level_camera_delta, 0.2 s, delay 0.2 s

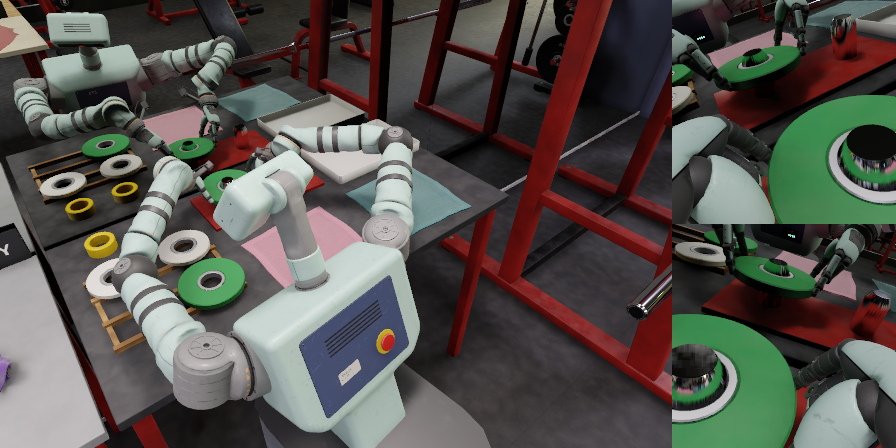R -265 766 1165, -44 87 -23, -47 0 88, 50, tips 5 -1 104, 9 86 104, 5 38 54. L -381 765 1100, 41 87 27, 55 0 -83, 54, tips 5 6 103, 9 -86 103, 5 -37 54. Base. Camera 840, -1 63 78, 100 1 0

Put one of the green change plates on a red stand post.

R496540495500497501484t507512502i504481503m500500500 L509541503500503499485t507484503i504522503m500499499 B500500500
